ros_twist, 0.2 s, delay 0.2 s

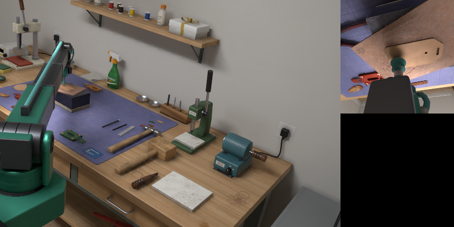R 752 670 988, 0 0 -100, 1 -100 0, 40. Camera -480 -832 1792, 76 49 -43, 59 -79 15

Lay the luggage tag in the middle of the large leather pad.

twist: {linear: {x: -0.088, y: -0.024, z: 0.199}, angular: {x: 0.00, y: 0.00, z: 0.00}}
gripper: {position: 0.040}
